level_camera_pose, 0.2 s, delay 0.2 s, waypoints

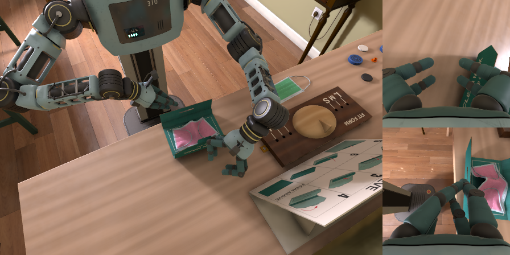R -89 644 509, 64 71 30, 46 -4 -89, 0, tips 19 23 126, 19 33 140, -19 12 140, -19 -10 139. L 78 635 255, -56 76 -33, -70 -23 67, 38, tips 19 27 111, 19 -27 112, -19 -27 112, -19 28 112. Base. Camera 716, 0 85 52, 100 0 0
R478661377564571530546496411000t500500500i500500500m500500500r500500500 L520659314444576467430477567038t500500500i500500500m500500500r500500500 B500500500

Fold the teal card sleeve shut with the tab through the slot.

R489669382564571530545496411000t500508493i500484499 L511661310445577466427476564038t500501500
